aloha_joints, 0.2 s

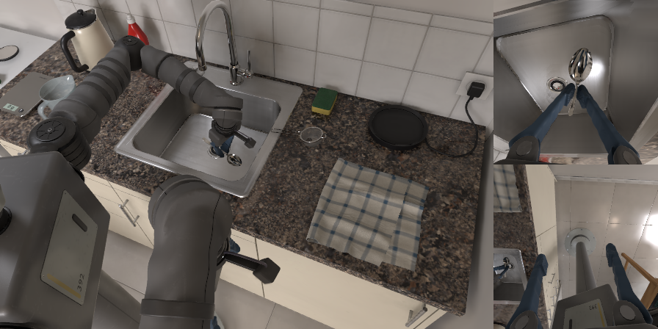R joints 117 35 -81 110 -108 131 -130, 400 -115 1210, 0 0 -100, -29 -96 0, 124. L joints 85 76 -101 115 -136 112 136, 377 453 876, -18 20 -96, -74 -67 1, 5. Camera 481 -324 1824, -2 60 -80, 99 -8 -8
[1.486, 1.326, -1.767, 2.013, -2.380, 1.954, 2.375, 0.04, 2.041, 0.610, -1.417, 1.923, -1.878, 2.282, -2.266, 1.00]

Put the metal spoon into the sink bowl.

[1.356, 1.268, -1.835, 1.935, -2.364, 1.708, 2.517, 0.00, 2.041, 0.610, -1.417, 1.922, -1.878, 2.282, -2.267, 1.00]
